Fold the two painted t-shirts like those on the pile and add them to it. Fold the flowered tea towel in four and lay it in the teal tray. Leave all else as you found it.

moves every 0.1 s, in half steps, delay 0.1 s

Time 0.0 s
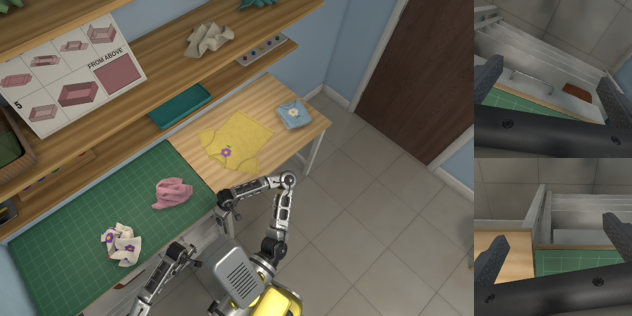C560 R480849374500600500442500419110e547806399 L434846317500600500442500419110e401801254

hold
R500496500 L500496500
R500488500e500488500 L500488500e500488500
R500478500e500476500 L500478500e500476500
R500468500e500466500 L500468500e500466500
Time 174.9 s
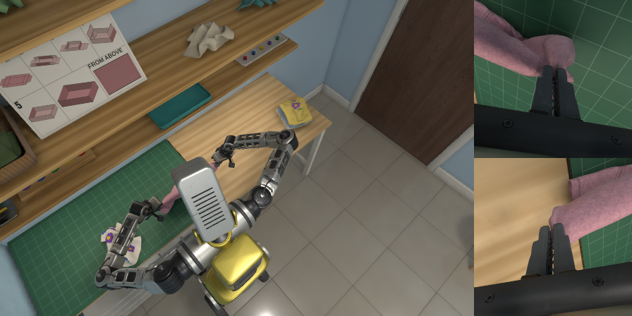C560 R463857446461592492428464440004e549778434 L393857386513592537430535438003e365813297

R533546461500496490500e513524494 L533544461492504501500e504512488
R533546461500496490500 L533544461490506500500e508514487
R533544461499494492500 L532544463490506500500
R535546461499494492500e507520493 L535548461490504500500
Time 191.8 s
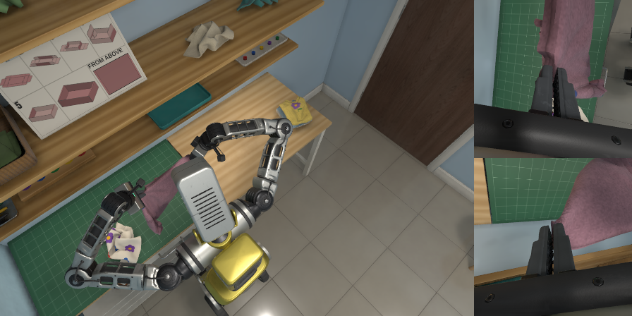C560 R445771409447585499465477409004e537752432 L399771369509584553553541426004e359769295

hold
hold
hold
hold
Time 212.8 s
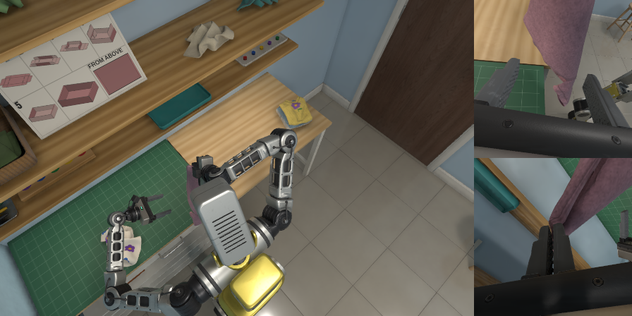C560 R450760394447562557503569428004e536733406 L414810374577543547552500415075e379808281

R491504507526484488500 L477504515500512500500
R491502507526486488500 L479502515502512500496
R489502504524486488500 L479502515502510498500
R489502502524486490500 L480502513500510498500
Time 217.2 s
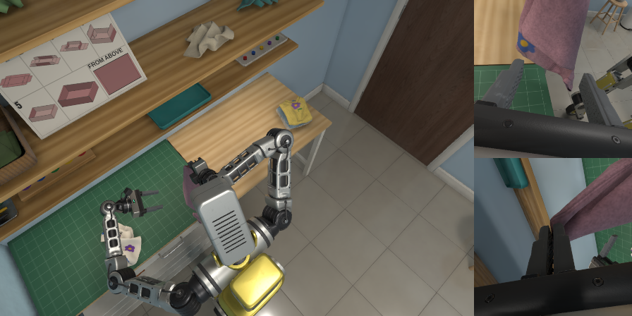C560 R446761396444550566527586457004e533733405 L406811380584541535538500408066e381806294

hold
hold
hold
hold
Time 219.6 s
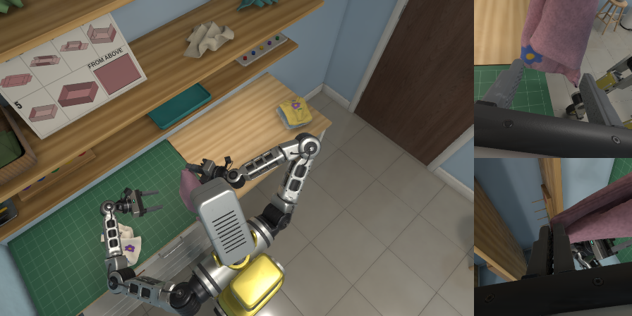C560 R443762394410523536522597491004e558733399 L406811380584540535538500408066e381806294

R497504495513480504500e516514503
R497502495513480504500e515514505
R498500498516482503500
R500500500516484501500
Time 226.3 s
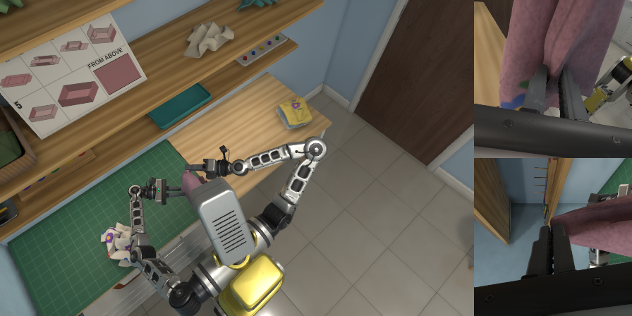C560 R442762393402515509517595526004e566738399 L431821393597521511511500401008e396812317

L500500502500500500495
hold
hold
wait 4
R502500502494508501500 L489496492499496504500
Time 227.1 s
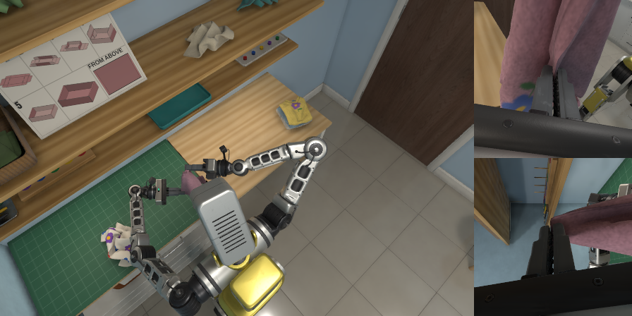C560 R442762393402515509517595526004e566738399 L431821393597521511511500401004e396812317

R503500505486516500500 L478490484498490510500
R502500500482518499500e493488493 L473488481498488512500
R502500500482518499500 L474486484498488512500
R503502505482518499500e490490498 L474486486498488512500
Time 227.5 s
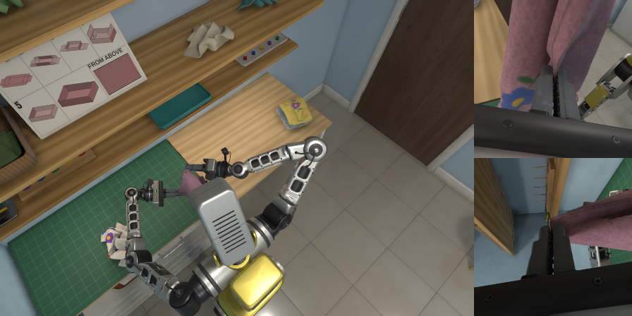C560 R443762393403516517519597516004e565736398 L427820390595527517517500402004e392812312

R504500503482518499500e490492500 L474486484498488512500
R504502503482520497500e486490500 L477486482496488512500
R503502505485522495500e482486497 L479486478496490513500
R503502505487522496500e480486497 L480484476496490513500
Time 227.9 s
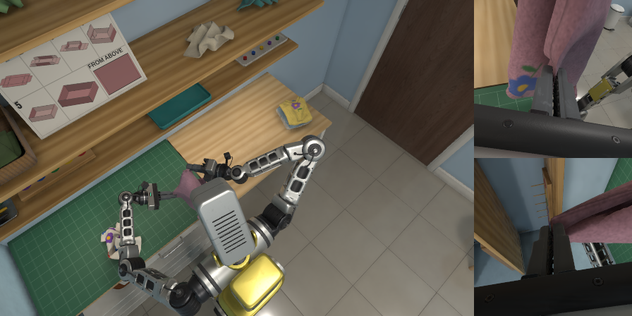C560 R443763394406519527520598501004e563734398 L422817387591535524525500403004e387810304

R504502503487522496500e480486497 L480484476494490513500
R504502503485520495500e478488498 L479484478494490513500
R506502503485520493500e477490502 L481484479495490515500
R505504505487522494500e475490502 L481484479495490515500
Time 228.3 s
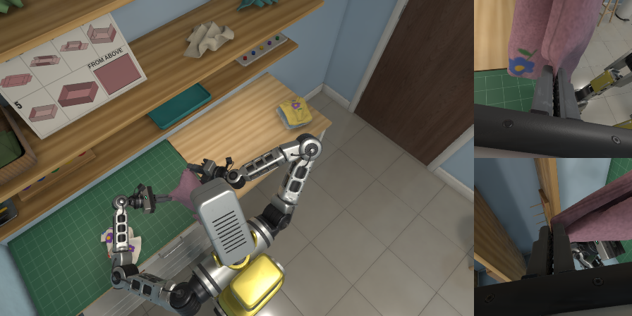C560 R444763395413527540523596485004e558731397 L417813382584546529534499406004e382806297

R503504505487522496500e473490502 L479484478494490513500
R503504505483522495500e475494506 L483482479494490513500
R507504505479522494500e476498508 L489478478494490513500
R507504505478522496500e476500510 L491476480493488515500
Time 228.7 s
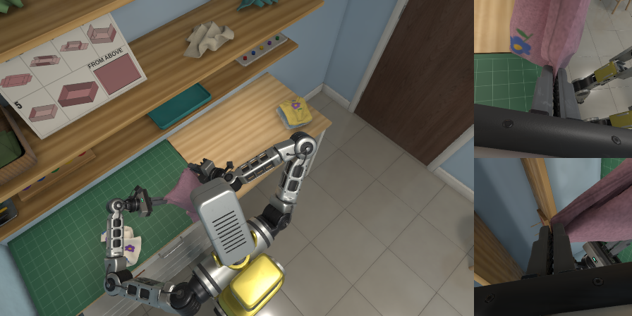C560 R445764396421536550523593470004e553730398 L413809377576556534541500409004e379802291

R507506505478522496500e476500510 L491478480492490515500
R505506507479522494500e477496502 L491478478492490513500
R505506507479522494500 L491478478492490513500
R508506503478522496500 L489476480492490515500
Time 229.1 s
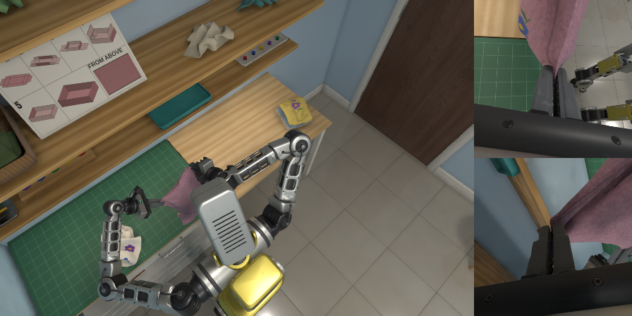C560 R447765397430546555521586454004e548729399 L411805373567565536547499412004e377797287

R508504503478522496500e481496503 L491476480492490515500
R505504505476518500500e485510516 L495476483492490513500
R505506507473516504500 L496474489492490509500
R507506507473514506500 L497474491492490509500
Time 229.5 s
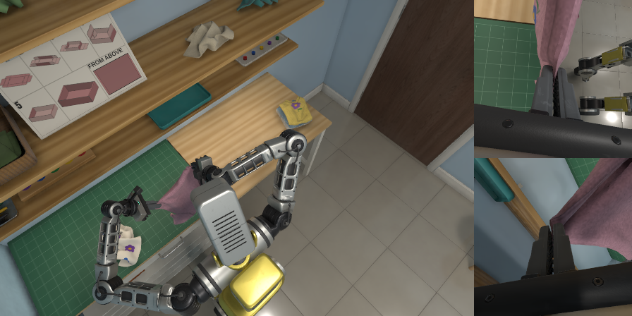C560 R448766398442559556513575435004e544729400 L409799368556574536555500416004e376791284

R505504505473514506500 L500474490494492509500
R505504505473514506500 L500474490494492509500
R505506505473514506500 L498474489492490509500
R505504505471514505500 L497474491492490509500
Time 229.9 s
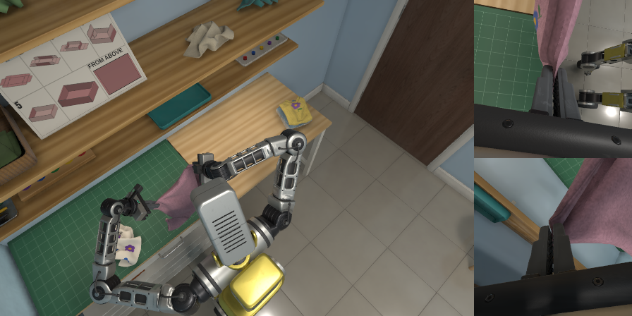C560 R449768399445567549502560420004e545732403 L409793366548580536560500420004e375786284

R506504503471514505500 L497474491492492511500
R506504503473514506500 L498476489492492511500
R503504505473514506500 L498476489492492511500
R503504505473512504500 L499474494496494513500
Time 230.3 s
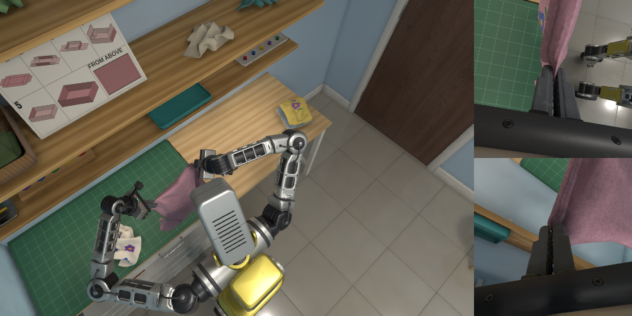C560 R451769400447575540491542409004e547735405 L408788364540585534566500425003e375780286

R504506503473510502500 L498472498501498516500
R504506503474510500500 L500472500503502519500
R504504503474510500500 L500474500501502520500
R504504503474510500500 L500474500501502520500
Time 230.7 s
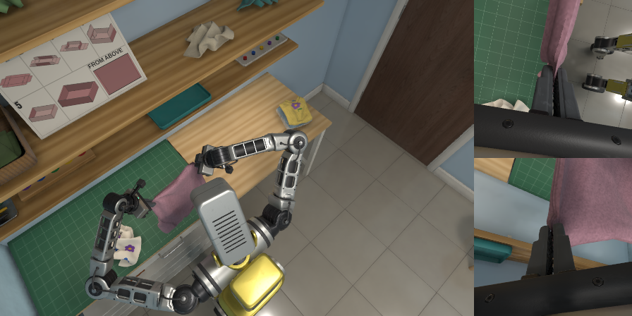C560 R451770401449581528482522404004e547737407 L408782363529589534567507426003e376774288

R502504502474510500500 L500472500503502521500
R502504502474510500500e504506503 L498472500503502521500e507466505
R502506502474510500500 L498474498501500520500e508458499
R504504503476510500500 L498472498501500520500e509456495
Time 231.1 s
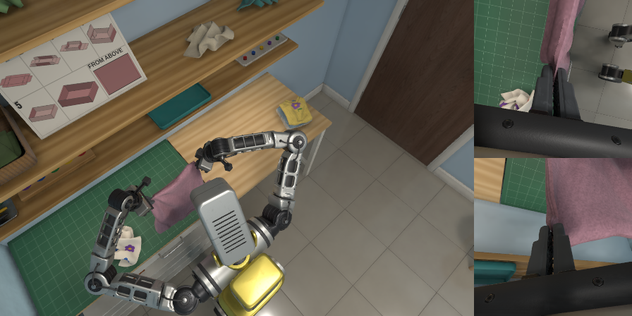C560 R452771401451586515475503403004e548740408 L408776363515592535563518425003e377768290

R504504503476510500500 L500474500503502519500e510464502
R502502500484506501500 L500484500502502511500e506480501
hold
hold
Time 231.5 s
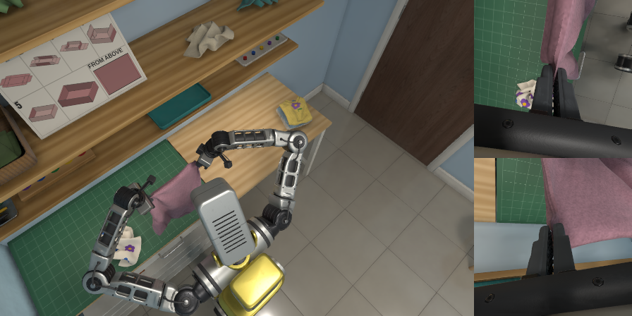C560 R453771402451587504469487406004e549742409 L408771363503593536560527425003e379760290

hold
hold
hold
hold
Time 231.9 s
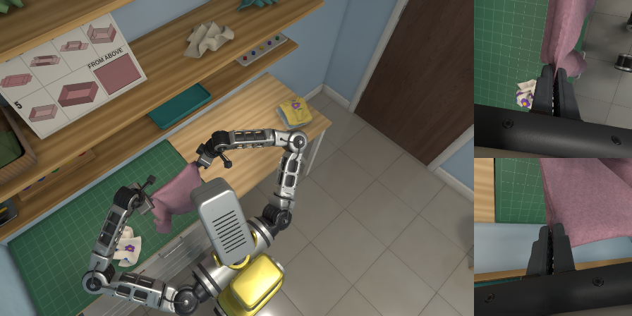C560 R452771402451587504469487406004e549742409 L408771363504593536560527425003e379760290

R500498500
hold
hold
hold
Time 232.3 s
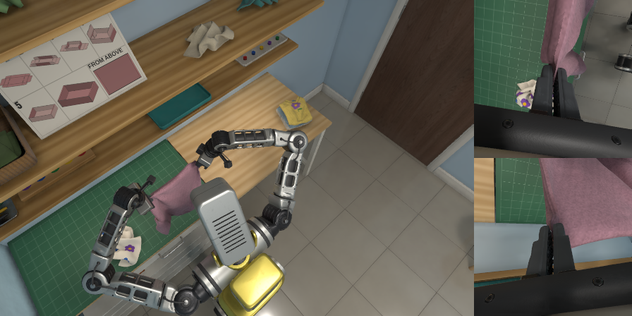C560 R452771402451587504469487406004e549742409 L408771363504593536560527425003e379760290

hold
hold
hold
hold
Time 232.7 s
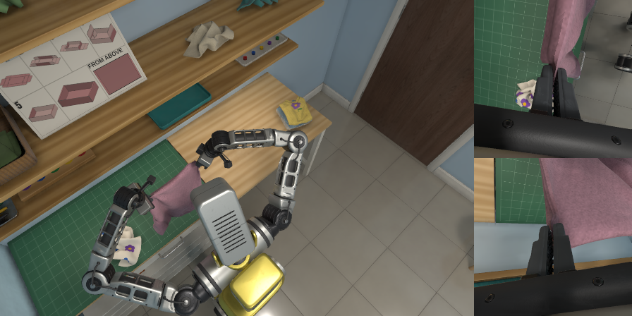C560 R452771402451587504469487406004e549742409 L408771363504593536560527425003e379760290

hold
hold
hold
hold
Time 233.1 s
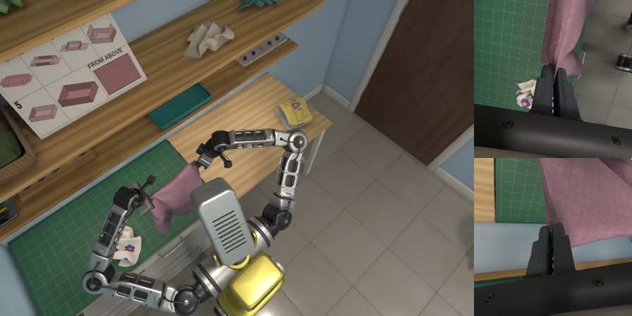C560 R452771402451587504469487406004e549742409 L408771363504593536560527425003e379760290

hold
hold
hold
hold
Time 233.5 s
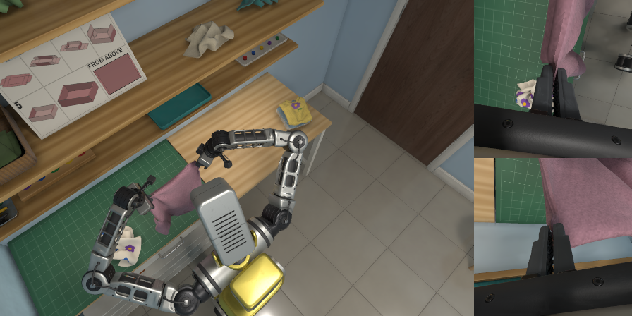C560 R452771402451587504469487406004e549742409 L408771363504593536560527425003e379760290

hold
hold
hold
hold
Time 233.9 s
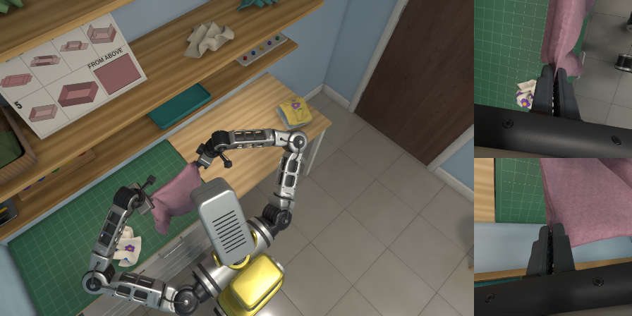C560 R452771402451587504469487406004e549742409 L408771363504593536560527425003e379760290

hold
hold
hold
hold
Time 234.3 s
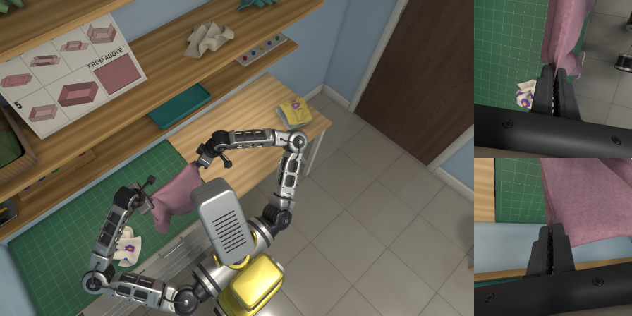C560 R452771402451587504469487406004e549742409 L408771363504593536560527425003e379760290

hold
hold
hold
hold
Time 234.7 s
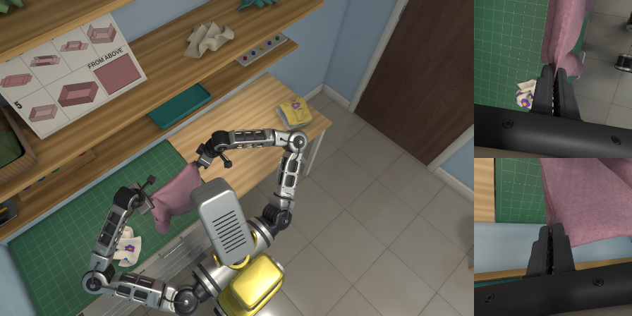C560 R452771402451587504469487406004e549742409 L408771363504593536560527425003e379760290

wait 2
B500500499
B500500495
B500500489
B500500481
B500500474
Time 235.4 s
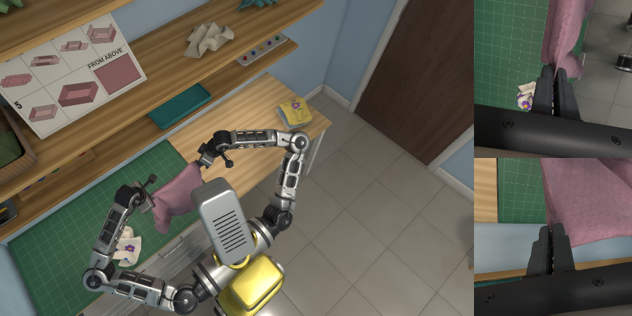C560 R455771403451587505466487407004e550742409 L409771365505593536558527423003e379760292

L502500502 B500500468
B500500462
R502500500 B500500456
B500500450
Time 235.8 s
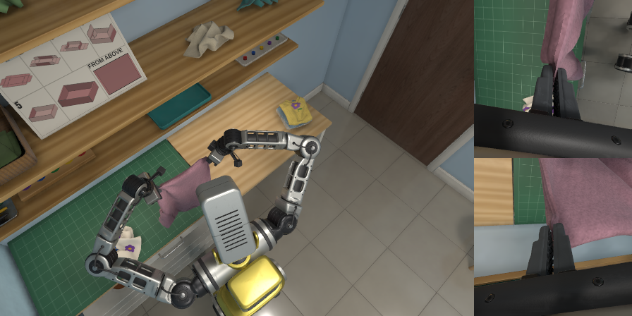C560 R465771407452587510457487411004e560742403 L416771374508593535550527418003e378760303

B500500444
R500500500500502500500 B500500439
B500500435
R502500500 B500500431
